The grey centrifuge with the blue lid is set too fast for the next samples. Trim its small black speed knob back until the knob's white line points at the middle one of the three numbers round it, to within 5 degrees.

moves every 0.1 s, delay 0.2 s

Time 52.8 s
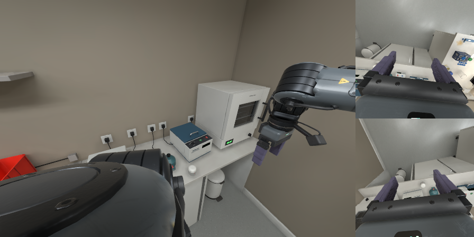C527 R578581330500600500410500456094e607513259 L487581267500600500410500456094e436503205

hold
B501498503
B503493512
B506486525
B509480538
B512474548
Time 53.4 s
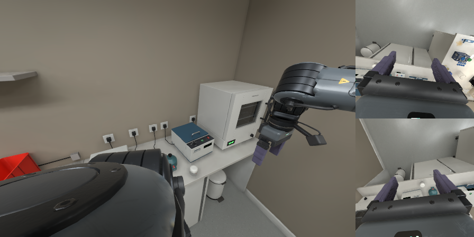C527 R578581330500600500410500457094e607513260 L487581267500600500410500456094e436503205

B515469557
B517465565
B518462571
B519460574
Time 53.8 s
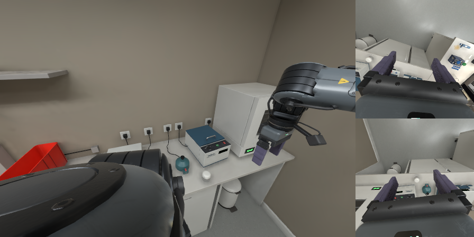C527 R578581330500600500410500457094e607513259 L487581267500600500410500456094e436503205

B520459575
B520460575
B519462572
B518464567
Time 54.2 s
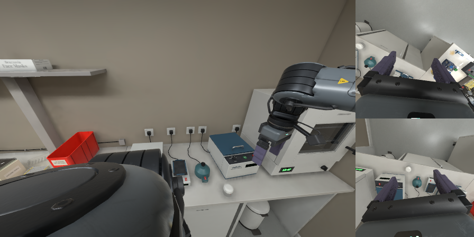C527 R578581330500600500410500456094e607513255 L487581267500600500410500456094e435503205

B516467561
B513472552
B510478542
B507484531
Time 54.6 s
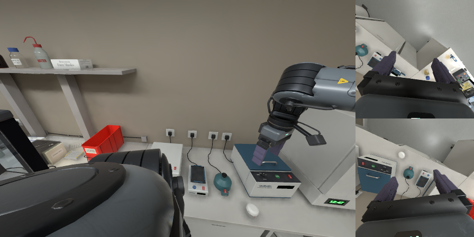C527 R578581330500600500410500457094e607513259 L487581267500600500410500456094e436503204

B504490519
B502496507
hold
hold
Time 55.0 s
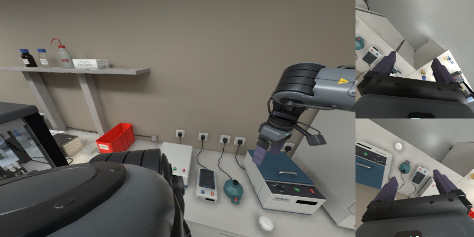C527 R578581330500600500410500456094e607513260 L487581267500600500410500456094e436503204

hold
hold
R502501501500501500460
R510506504500503500460e499498498
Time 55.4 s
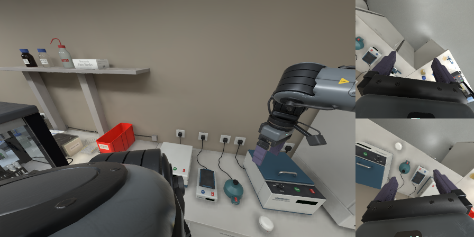C527 R578581330500600500410500456094e607513259 L487581267500600500410500456094e436503205

R519512507500506500460e502500498
R528518510500509500460e509507503
R535523514500511500469e513513508
R539526515500513500500
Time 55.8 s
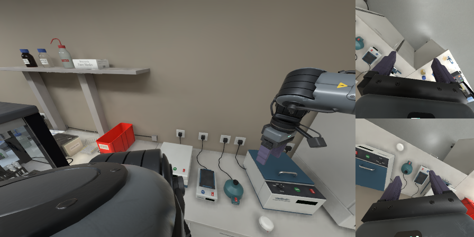C527 R586586332500600500407500464058e609514260 L487581267500600500410500456094e436503205

R540527515500514500500
R540527516500513499500e509512509
R540528516501513499500e504509509
R540528515501514500500
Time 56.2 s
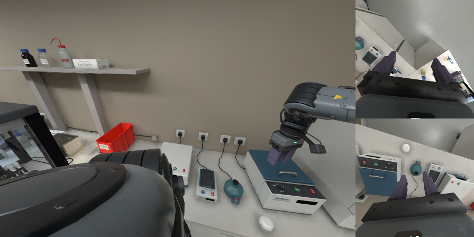C527 R606599340500600500401500486042e614521264 L487581267500600500410500456094e436503205

R540530515500514500500
R539531515500513499500
R537532515501513499500
R536533514501513500500
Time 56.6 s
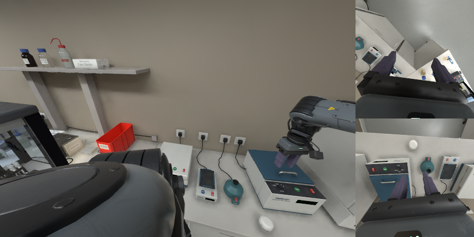C527 R623613346500600500400500507042e617528271 L487581267500600500410500456094e436503204

R535535514500513500500
R532538513500514499500
R529540512501514499500
R523539509501512500500
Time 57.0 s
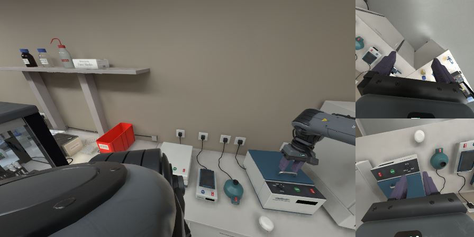C527 R638629352500600499404500528042e620540279 L487581267500600500410500456094e436503204

R516537507500510500500
R509531505500509500500
R504524502501507500500
R502513501
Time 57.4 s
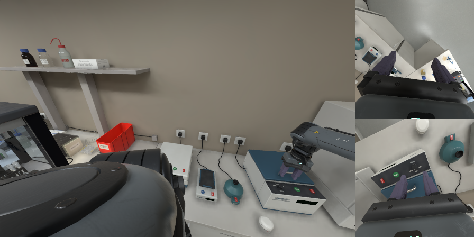C527 R645642354500600499409500541042e622551284 L487581267500600500410500456094e436503204

hold
hold
R499500500
R499502500
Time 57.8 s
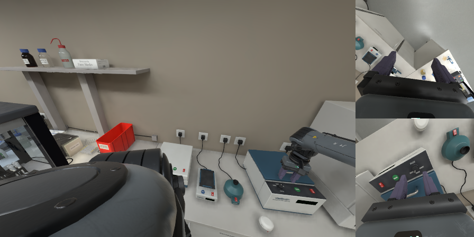C527 R645646354500600500410500543042e623553284 L487581267500600500410500456094e436503204

R500510501
R500520502
R499528502
R499530502
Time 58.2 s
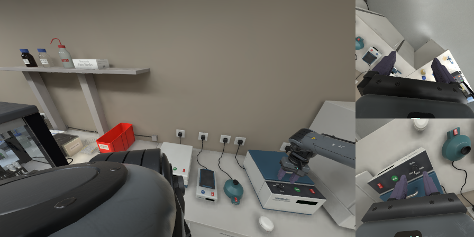C527 R645650355500600500410500543042e623555285 L487581267500600500410500456094e436503205

R500526501
R500519500
R500512500
R500507500
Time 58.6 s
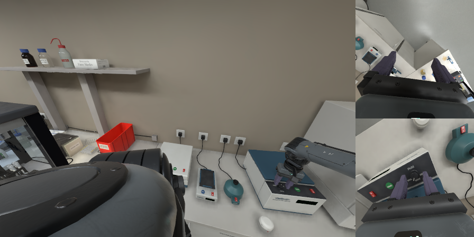C527 R645661355500600500410500543042e622561288 L487581267500600500410500456094e436503204

hold
hold
hold
R500500500500500500460
R500500500500500500460
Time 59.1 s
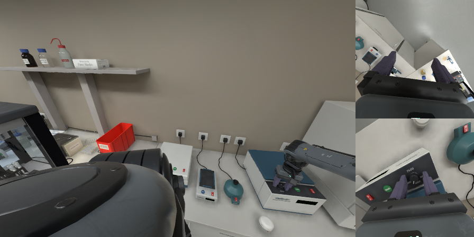C527 R645663355500600500410500543042e623562288 L487581267500600500410500456094e436503204

R500500500500500500460
hold
hold
R500500500500500500474
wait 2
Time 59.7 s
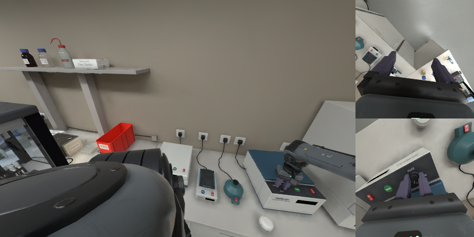C527 R645663355500600500410500543023e623562288 L487581267500600500410500456094e436503205

R499500501500498500500
R499500501500493500500
R499500501500487500500
R499500501500483500500
R499500501500480500500
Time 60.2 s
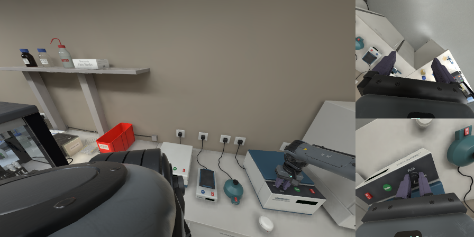C527 R645663355500600500405500531023e622561288 L487581267500600500410500456094e436503205

R499500501500479500500
R499500501500479500500e495493502
R499500501500479500500
R500500501500482500500
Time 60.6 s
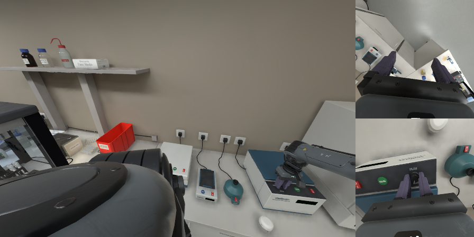C527 R645663355500600500400500500023e621559289 L487581267500600500410500456094e436503205

R500500501500487499500
R500500501501492499500
R500500501501496500500
hold
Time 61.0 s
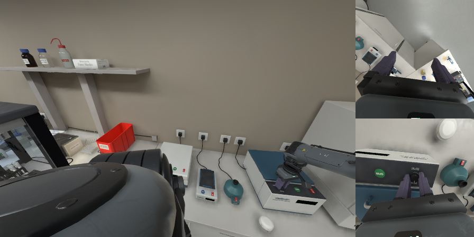C527 R645663355500600500401500484023e620558289 L487581267500600500410500456094e436503205

hold
R500500501500500500522
hold
hold
hold
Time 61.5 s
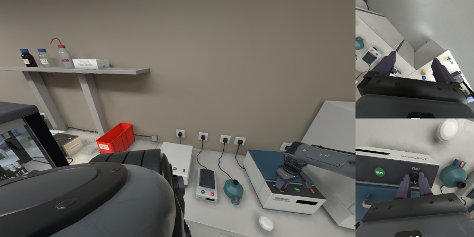C527 R645663355500600500402500482024e620558289 L487581267500600500410500456094e436503205

hold
hold
R500498500
R500489499
R500476500
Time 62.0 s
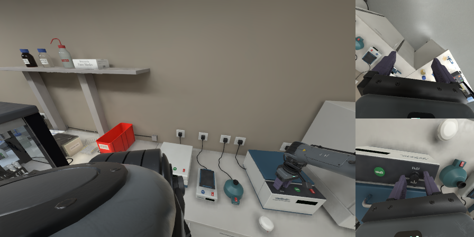C527 R645663355500600500402500482045e620558289 L487581267500600500410500456094e436503205

R500461501
R500451500
R500451500
R500459500
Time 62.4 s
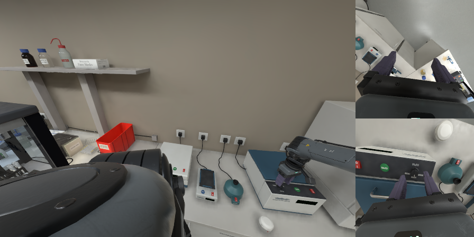C527 R645650355500600500402500482045e619549286 L487581267500600500410500456094e436503205

R500476500
R500492499
hold
hold
